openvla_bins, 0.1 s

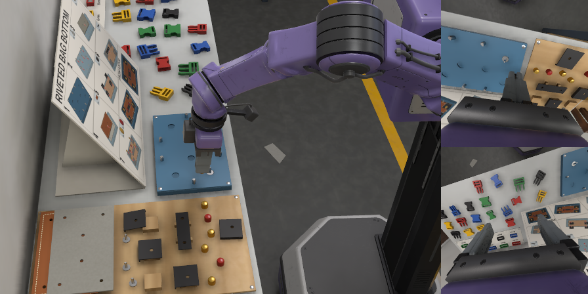R -147 -401 1446, -1 70 71, 4 71 -70, 94. L -38 38 1272, -11 72 69, 12 70 -71, 4. Base. Camera 1848, 1 -70 -71

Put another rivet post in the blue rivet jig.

128 128 128 128 128 128 255 124 120 138 129 126 130 0 128 128 128
